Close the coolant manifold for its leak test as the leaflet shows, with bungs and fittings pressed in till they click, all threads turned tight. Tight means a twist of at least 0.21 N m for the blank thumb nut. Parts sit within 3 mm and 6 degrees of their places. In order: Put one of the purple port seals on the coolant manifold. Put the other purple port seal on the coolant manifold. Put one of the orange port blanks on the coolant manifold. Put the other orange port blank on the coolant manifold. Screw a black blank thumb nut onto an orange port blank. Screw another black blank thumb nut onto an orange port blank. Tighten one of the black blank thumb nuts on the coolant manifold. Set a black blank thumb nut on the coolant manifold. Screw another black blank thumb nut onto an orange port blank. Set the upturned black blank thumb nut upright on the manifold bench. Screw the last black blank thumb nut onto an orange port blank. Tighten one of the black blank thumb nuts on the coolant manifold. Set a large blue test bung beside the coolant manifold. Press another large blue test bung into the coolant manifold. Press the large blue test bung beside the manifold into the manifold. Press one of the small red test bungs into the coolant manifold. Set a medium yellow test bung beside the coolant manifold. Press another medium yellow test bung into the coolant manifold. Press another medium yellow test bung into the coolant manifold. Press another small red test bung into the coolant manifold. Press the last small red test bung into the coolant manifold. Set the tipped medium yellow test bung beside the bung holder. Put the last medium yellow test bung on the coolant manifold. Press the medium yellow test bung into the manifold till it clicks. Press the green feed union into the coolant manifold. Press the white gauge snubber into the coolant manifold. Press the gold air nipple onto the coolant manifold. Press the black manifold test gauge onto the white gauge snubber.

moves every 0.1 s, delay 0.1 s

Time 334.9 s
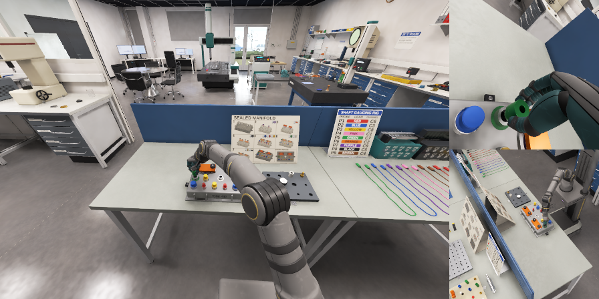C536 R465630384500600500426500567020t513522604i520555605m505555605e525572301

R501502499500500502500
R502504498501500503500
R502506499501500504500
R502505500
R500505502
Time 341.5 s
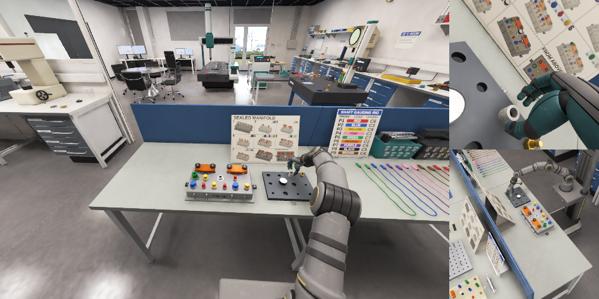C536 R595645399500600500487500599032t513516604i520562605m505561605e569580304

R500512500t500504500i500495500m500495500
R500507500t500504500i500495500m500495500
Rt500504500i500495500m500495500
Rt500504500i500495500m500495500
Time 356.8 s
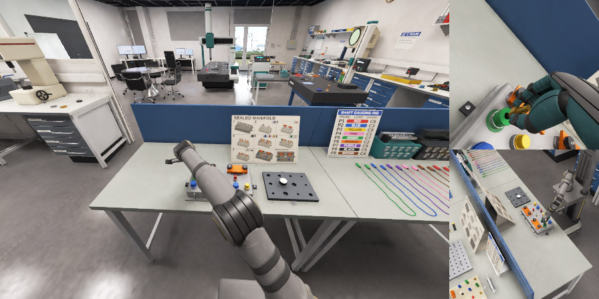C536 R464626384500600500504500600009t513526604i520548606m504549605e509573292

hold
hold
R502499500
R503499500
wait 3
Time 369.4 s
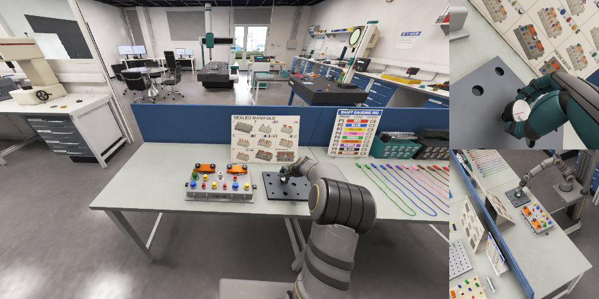C536 R579644384500600500504500600032t513515604i521559605m506561605e557563292

R463472500
R443470500t502521495m499490497
R429468499t502524494i498489497m499489496
R422468499t502526493i498487497m500488496
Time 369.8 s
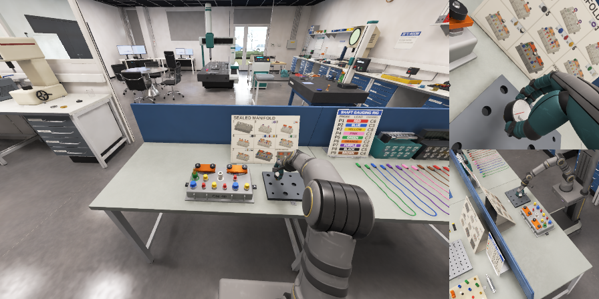C536 R567635384500600500504500600032t513515604i521559605m505561605e551559289

R418469499m500488496
R416472500
R415475500
R414479500
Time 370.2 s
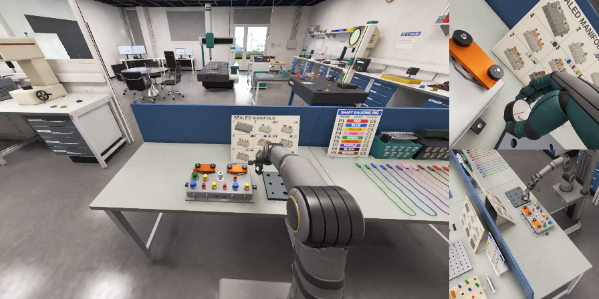C536 R541626384500600500504500600031t513515604i521558605m505561605e541556283

R413483500
R415487500
R418489500
R432496499
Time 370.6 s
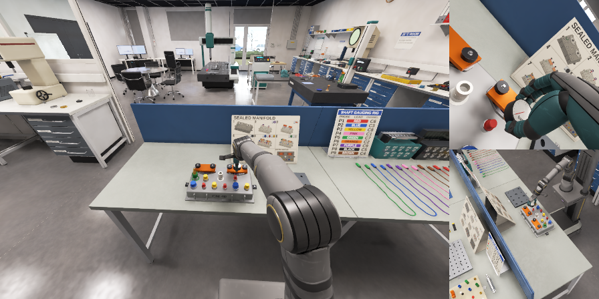C536 R513620384500600500504500600031t513515604i521558605m505561605e533556283

R451505499
R472510500
hold
R496504500
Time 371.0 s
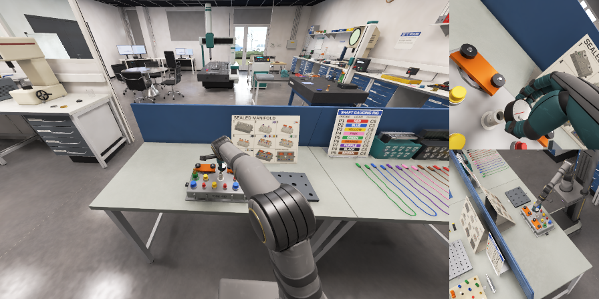C536 R497622384500600500504500600031t513515604i521558605m505561605e525560285

hold
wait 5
R502499500
hold
hold
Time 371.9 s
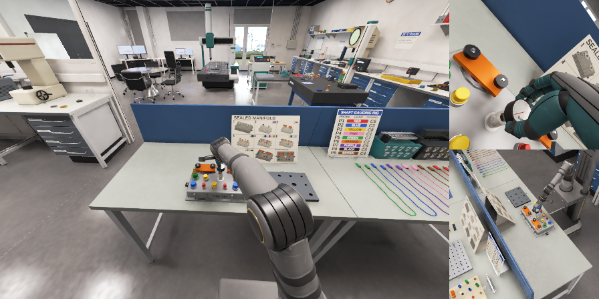C536 R497622384500600500504500600031t513515604i521558605m505561605e525560285

R500500501500504498500
R499502501500507496500
R497503501500508495500
R498504501500507496500
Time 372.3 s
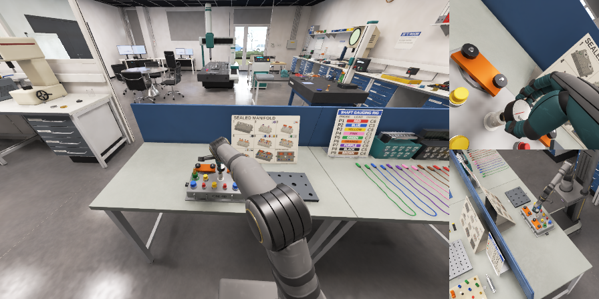C536 R497622384502600500507500600031t513515604i521558605m505561605e524560285

R499504501
R501504502500503499500
R502505501
R502505501
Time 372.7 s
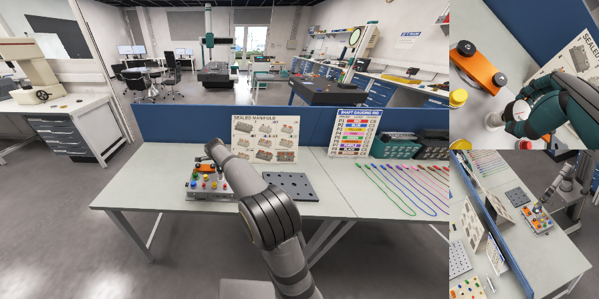C536 R496624384505600500513500599031t513515604i521558605m505561605e521562286

R502506501
R501506500
R501506500
hold
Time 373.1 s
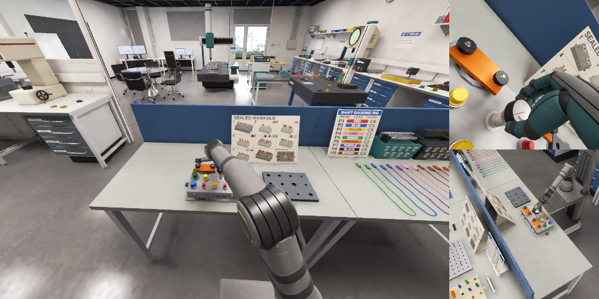C536 R496626384505600499514500599031t513515604i521558605m505561605e521562287

hold
Rt503526493i497487496
hold
hold
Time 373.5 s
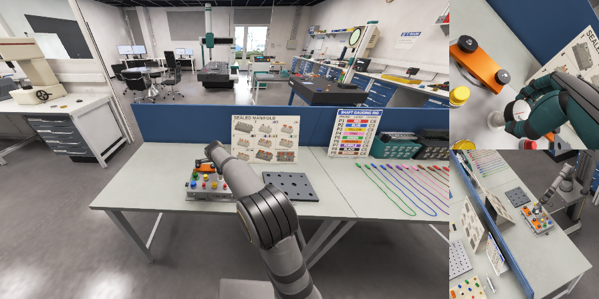C536 R496627384505600500514500599031t513515604i521558605m505561605e521562287

R501503500
R501506500
R500510499
R500512499
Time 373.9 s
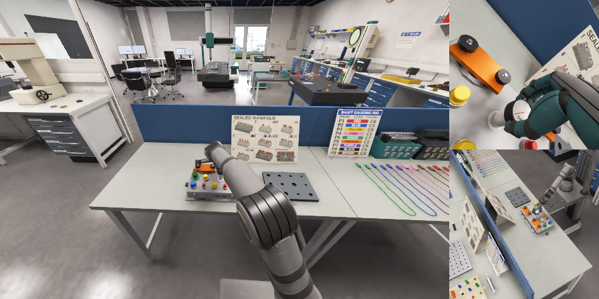C536 R496627384505600500514499599031t514515604i520558605m505560605e521562287

R500512499
R500510499
R501503500
R502497500
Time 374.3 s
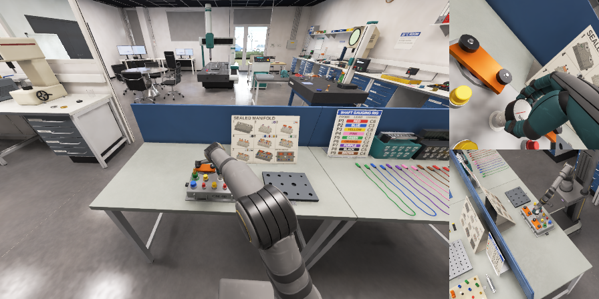C536 R496628385505600501514499599031t514515604i520559605m505560604e520562287

R502496501
hold
hold
R502497500500500500500
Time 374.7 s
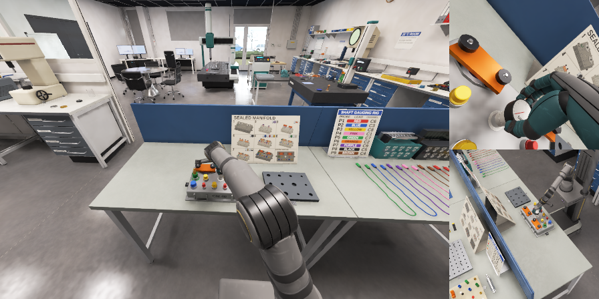C536 R496627384505600499514500599032t514515604i520559605m505560605e521562287

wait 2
R501498500t500513497i499493498m500494498
Rt499500500i500499500m500499500
Rt500499500i500501500m500501500
R502496500500499500500t500499500i500502500m500502500
R504489499t500499500i500502500m500502500
R510481499t500498500i500502500m500503500
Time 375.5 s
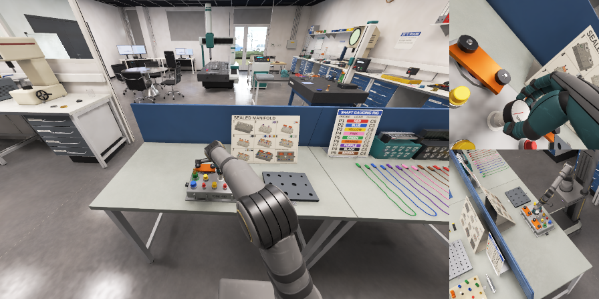C536 R497626384506600499513500599037t514512605i520561605m505563605e521562287

R529473499500497502500t500493500i500509500m500508500
R550469498500494503500t499489500i500514500m500513500
R567467497500492504500t499486500i500518500m500517500
R572468496500491504500t499489500i500514500
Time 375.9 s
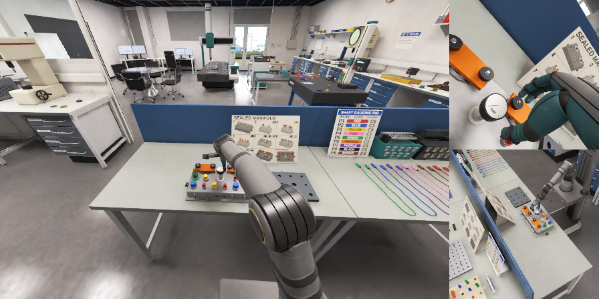C536 R509617384503600500508500600061t513502605i520576606m505576605e529557283

R562473497500492503500
R547480498500494502500m501503500
R528488499
hold
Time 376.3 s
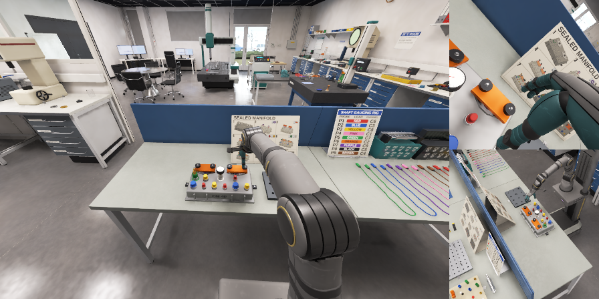C536 R524610383500600500501500600075t513495605i520584606m505583605e536555280

hold
R501499500500500500500
hold
hold
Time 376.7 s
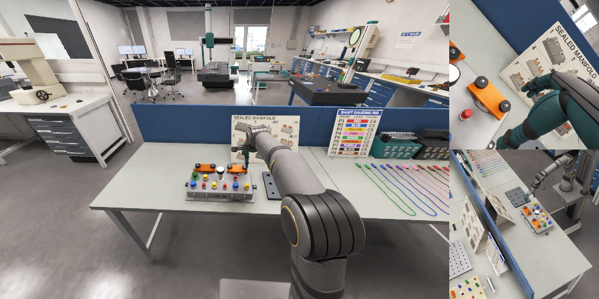C536 R526609383500600500500500600075t513495605i520584606m506583605e537554279

hold
hold
hold
hold
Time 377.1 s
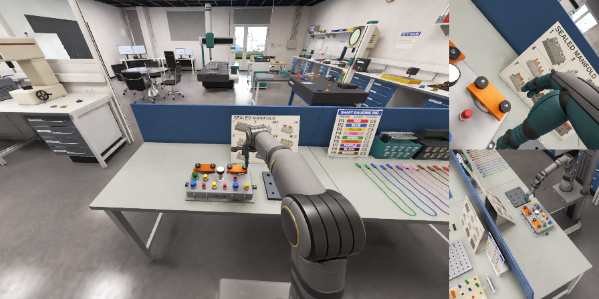C536 R526609383500600500500500600075t513495605i520584606m506583605e537554279

hold
hold
hold
hold
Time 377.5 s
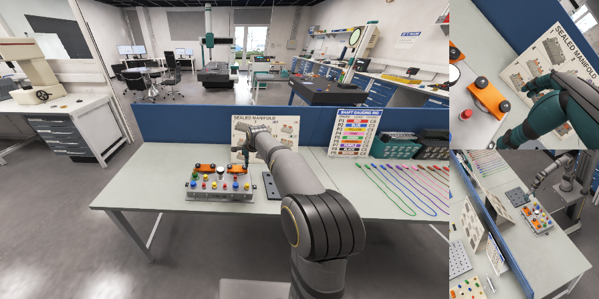C536 R526609383500600500500500600075t513495605i520584606m506583605e537554279

done
